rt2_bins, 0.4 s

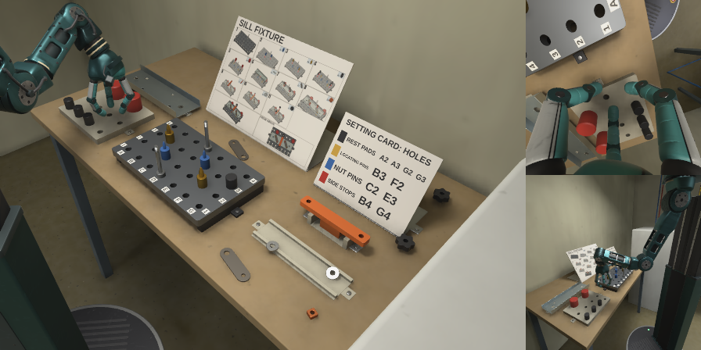R 409 -181 107, -7 6 -100, 24 97 5, 40, tips 0 -28 152, 24 14 153, -25 14 152. Base. Camera -673 -492 776, 75 -8 -66, -9 -100 1

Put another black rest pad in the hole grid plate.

0 165 184 109 116 118 136 186 128 128 128 128 128 128 128 128 128 128 128 128
